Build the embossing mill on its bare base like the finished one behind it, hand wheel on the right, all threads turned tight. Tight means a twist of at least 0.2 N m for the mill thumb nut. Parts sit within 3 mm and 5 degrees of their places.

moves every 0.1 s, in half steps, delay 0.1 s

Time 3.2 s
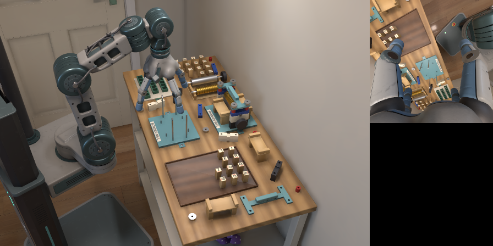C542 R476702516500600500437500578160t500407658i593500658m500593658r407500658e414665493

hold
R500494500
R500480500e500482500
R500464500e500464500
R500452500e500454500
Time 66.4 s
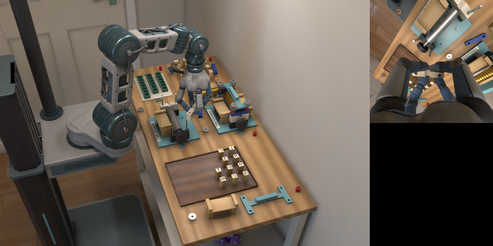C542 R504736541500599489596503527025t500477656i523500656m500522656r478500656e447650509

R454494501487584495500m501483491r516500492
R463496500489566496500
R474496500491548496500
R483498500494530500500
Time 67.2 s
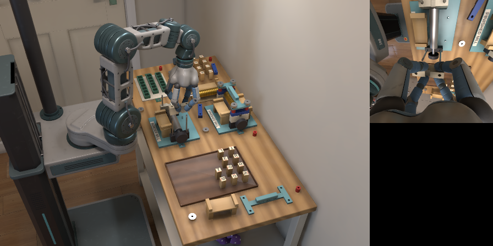C542 R491734541493598480589497454025t500477656i523500656m500522656r478500656e445649509

hold
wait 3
R502516501508498501500i481500490m501483491
R502532501514498503500m501483491
R500534500512500503500m501483491
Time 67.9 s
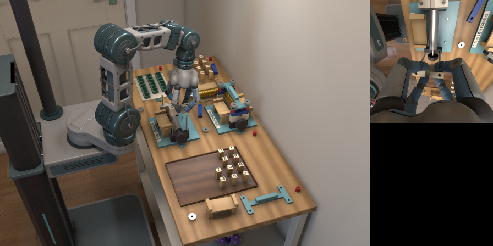C542 R492736541492598483589499454025t500477656i523500656m500522656r478500656e445649509

R498526499m501483491
R499524502m501483491
R500532500502500501500m501483491
R500552500m501482491
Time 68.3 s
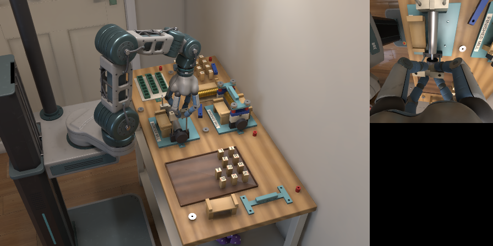C542 R491741541492599486589501454025t500477656i523500656m500522656r478500656e445649508

R500568500m501482491
R500568500m501482491
R500558500t500508497i485500493m501487494r512500495e521512513
R498540499t500503499i495500498m500495498r504500498
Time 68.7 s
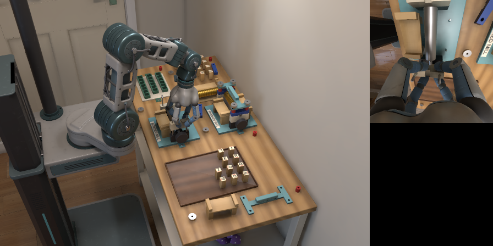C542 R492755541491599487589502454025t500477656i523500656m500522656r478500656e450650512

R498524499t500499500i501500500m500501500r499500500
Rt500497500i503500500m500503500r497500500
R502504501t500495500i505500500m500505500r495500500
Rt500493500i507500500m500508500r493500500
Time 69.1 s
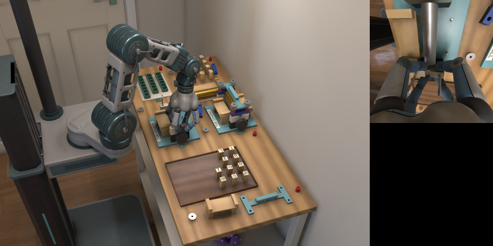C542 R492760541491599487589502454031t500475656i525500657m500525657r475500656e453652513

R500500500t500494501i507500501m500508501r492500501
Ri504500501m500504501
R500498500r498500501
R503500499
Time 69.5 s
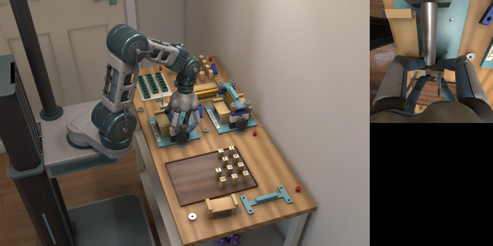C542 R492760541491599487589502454045t500468657i532500657m500532657r467500657e453652513

R504500500
hold
hold
hold
R500474500
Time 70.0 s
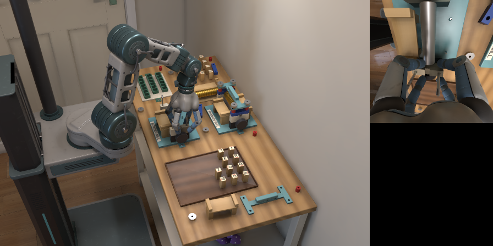C542 R492760541491599487589502454045t500468657i532500658m500532657r468500657e453652513

R502442501t500494500i506500500m500506500r494500500
R502408505500496500500t500490500i510500500m500510500r490500500
R506394517502486501500
R521420556504464501500
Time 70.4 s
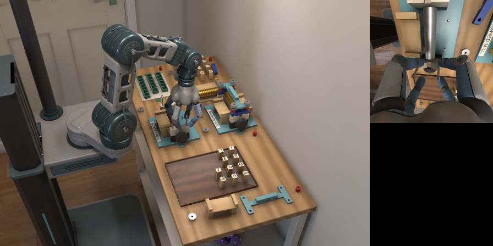C542 R492749541492599487589502455055t500462657i537500658m500537658r463500657e449650510

R538460595507440503500
R549490621507424505500
R549498625507418503500
R548500623510418502500
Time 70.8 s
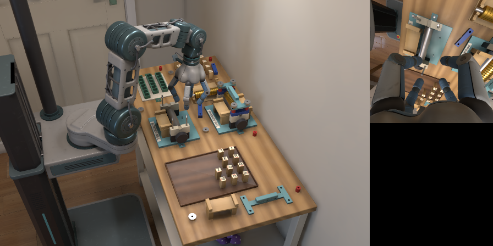C542 R500738558494599489599505491065t500458657i542500658m500542658r458500657e453651518

R548500623512418503500
R549500625510418502500
R549502625511418500500
R549512621512420498500
